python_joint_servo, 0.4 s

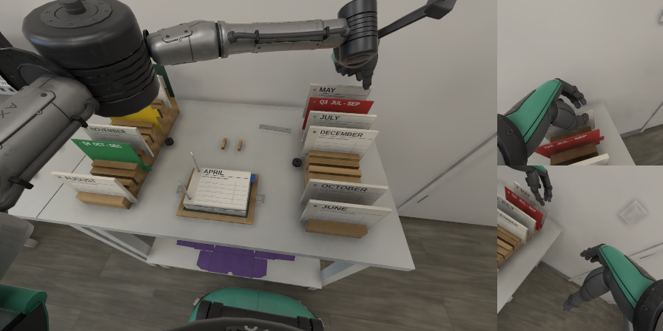R joints 116 105 -84 126 -93 76 -158, 404 -404 258, 1 1 -100, 100 0 1, 96, tips 15 -12 123, 21 106 124, 4 106 125, -13 107 122, -28 104 102. L joints 102 2 -95 72 50 -53 99, 623 -193 197, 18 -47 -86, -98 -8 -16, 18, tips 15 -30 125, 24 -63 125, 6 -63 126, -10 -40 66, -21 -39 60. Torso joints 223. Base. Head 8 45. Camera 143 11 464, 59 10 -80, 14 -99 -2
right.servo_j([2.021, 1.838, -1.461, 2.199, -1.622, 1.324, -2.766])
right.gripper.move(0.096)
right.move_thumb(0.015, -0.012, 0.123)
right.move_index(0.021, 0.106, 0.124)
right.move_middle(0.004, 0.106, 0.125)
right.move_ring(-0.013, 0.107, 0.122)
right.move_little(-0.028, 0.104, 0.102)
left.servo_j([1.789, 0.035, -1.655, 1.259, 0.865, -0.933, 1.733])
left.gripper.move(0.018)
left.move_thumb(0.015, -0.030, 0.125)
left.move_index(0.024, -0.063, 0.125)
left.move_middle(0.006, -0.063, 0.126)
left.move_ring(-0.010, -0.040, 0.066)
left.move_little(-0.021, -0.039, 0.060)
torso.move(0.223)
base.move(0.000, 0.000, 0.000)
head.move(0.139, 0.785)

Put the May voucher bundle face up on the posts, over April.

left.servo_j([1.739, 0.031, -1.678, 1.257, 0.792, -0.908, 1.773])
left.move_little(-0.021, -0.039, 0.059)
head.move(0.140, 0.784)
